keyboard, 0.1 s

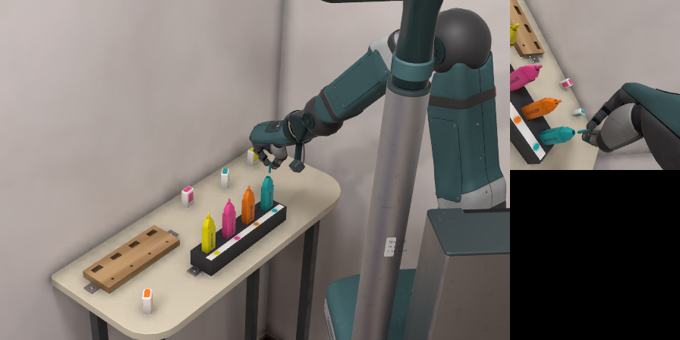R 62 927 1404, 8 93 36, -85 -12 51, 0, tips 15 38 124, 16 55 125, 6 44 68. Base. Camera 1083, 2 56 83, 100 -3 0

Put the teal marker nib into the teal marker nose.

> f3 w1
